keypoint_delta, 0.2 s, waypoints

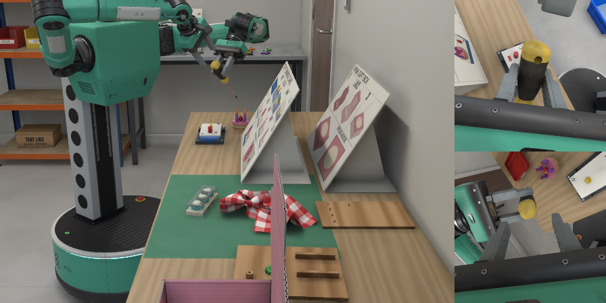R -70 299 1803, 39 75 53, -44 66 -61, 59. L -31 366 1852, -41 71 -57, -82 -1 58, 32. Base. Camera 582, 0 34 94, 100 1 0

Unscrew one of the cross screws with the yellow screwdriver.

R501501500499500501500500501 L500499499506500497488500508 B500500500
